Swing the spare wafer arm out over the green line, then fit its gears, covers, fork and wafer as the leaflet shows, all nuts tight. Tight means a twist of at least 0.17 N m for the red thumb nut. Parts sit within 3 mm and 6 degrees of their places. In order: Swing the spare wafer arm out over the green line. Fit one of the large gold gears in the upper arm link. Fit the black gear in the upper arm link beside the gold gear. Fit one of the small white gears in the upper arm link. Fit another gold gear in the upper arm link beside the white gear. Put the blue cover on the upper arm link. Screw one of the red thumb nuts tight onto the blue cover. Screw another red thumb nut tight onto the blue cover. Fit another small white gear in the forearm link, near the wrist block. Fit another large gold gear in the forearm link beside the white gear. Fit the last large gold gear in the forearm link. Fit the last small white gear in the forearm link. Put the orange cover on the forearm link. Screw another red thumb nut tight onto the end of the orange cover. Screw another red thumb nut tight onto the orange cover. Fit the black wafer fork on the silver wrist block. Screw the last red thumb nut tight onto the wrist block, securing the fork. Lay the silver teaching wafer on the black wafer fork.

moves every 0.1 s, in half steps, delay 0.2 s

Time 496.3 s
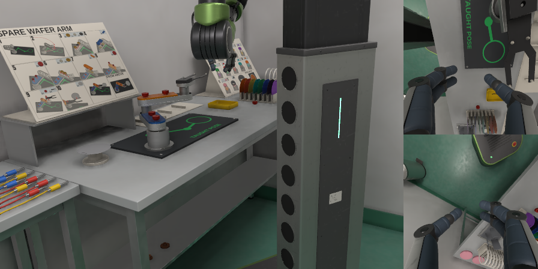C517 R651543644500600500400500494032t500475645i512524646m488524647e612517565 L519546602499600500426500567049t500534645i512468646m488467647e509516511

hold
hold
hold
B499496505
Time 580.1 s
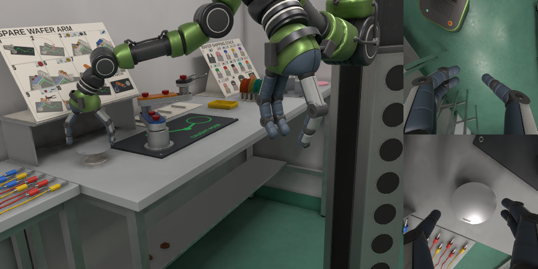C517 R415584520500600500600500501112t500435645i512563647m488564647e512503543 L534543383500600500546500411040t500529645i512472646m488472647e582517457

R502542499
R500534500
R503526501
R503516501
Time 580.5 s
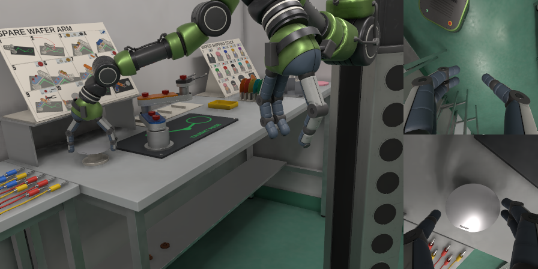C517 R415591520500600500600500503112t500435645i512563647m488564647e509501542 L534543383500600500546500411040t500529645i512472646m488472647e582517456

R503508501
hold
hold
hold
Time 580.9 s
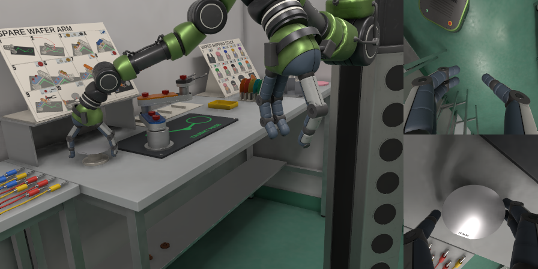C517 R415594520500600500600500503112t500435645i512563647m488564647e508500541 L534543383500600500546500411040t500529645i512472646m488472647e582517457

hold
Rt500505500i500496500m500496500
hold
Rt500505500
Rt500505500i500496500m500496500
Rt500505500i500496500
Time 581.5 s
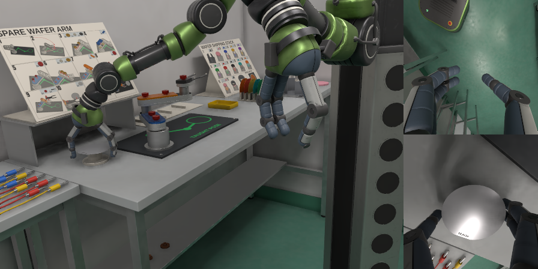C517 R415594520500600500600500503103t500440646i512560647m488560647e508500541 L534543383500600500546500411040t500529645i512472646m488472647e582517457

Rt500505500i500496500m500496500
Rt500505500i500496500m500496500
Rt500505500i500496500m500496500
Rt500505500i500496500m500496500
Rt500505500i500496500m500496500
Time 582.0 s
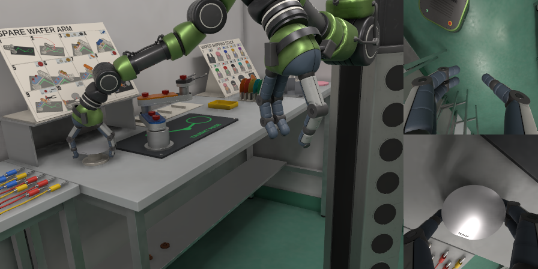C517 R415594520500600500600500503089t500448645i512554647m488554647e508500541 L534543383500600500546500411040t500529645i512472646m488472647e582517457

Rt500501500i500496500m500496500
Rt500501500i500499500m500500499
Rt500504500i500498500m500498500
Rt500505500m500499500
R503492501t500506500i500497500m500497500
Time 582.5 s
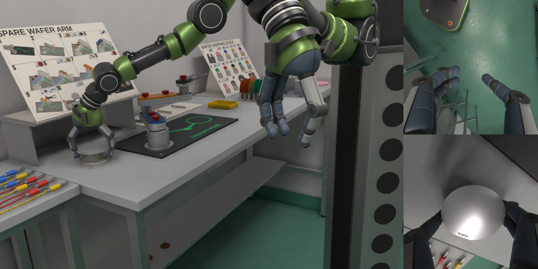C517 R415594520500600500600500503086t500449645i512552647m488552646e508500541 L534543383500600500546500411040t500529645i512472646m488472647e582517457

R503482501i500496500
R504468505498502501500m500496500
R511452511498504501500
R521438522500510500500
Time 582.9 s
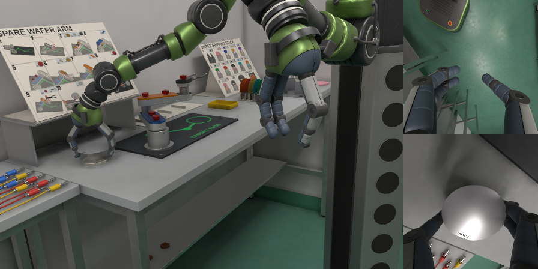C517 R415593520500600500600500503083t500451645i512552646m488552646e509501542 L533543383500600500546500411040t500529645i512472646m488472647e582517457

R535434536500518500500
R546432549500528500500
R558432561500534500500
R566428573500540500500
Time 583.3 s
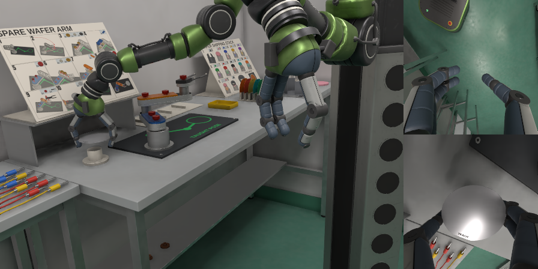C517 R418584523500600500600500497083t500451645i512552646m488551646e519507545 L534543383500600500546500411040t500529645i512472646m488472647e582517457

R573424584500546500500
R576422593499550498500
R577424601501554497500
R577426606501556497500
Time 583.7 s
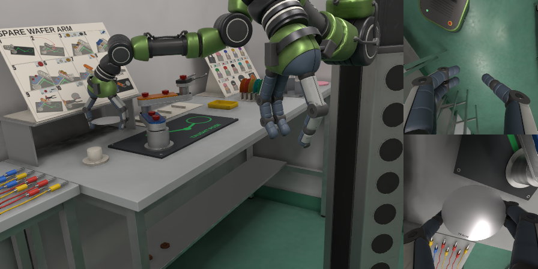C517 R428572535499600500597501475083t500451645i512552646m488551646e532513550 L534543383500600500546500411040t500529645i512472646m488472647e582517456

R576430608501556497500
R573434613499558498500
R572440616499558498500
R571448618502558499500
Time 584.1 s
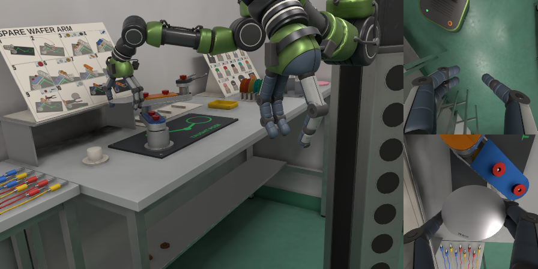C517 R440561551499600499585500448083t500451645i512552646m488551646e541516554 L534543383500600500546500411040t500529645i512472646m488472647e582517456

R570454621502558499500
R569462624501560497500
R567468626501560497500
R566472627501560497500
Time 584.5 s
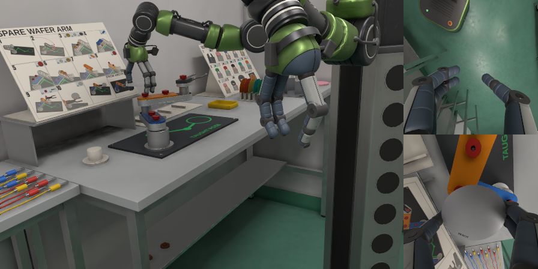C517 R451552570499600499565500424083t500451645i512552646m488551646e547517557 L534543383500600500546500411040t500529645i512472646m488472647e582517456

R566474627502560499500
R566476629502560499500
R566478629502562499500
R566480629501562497500
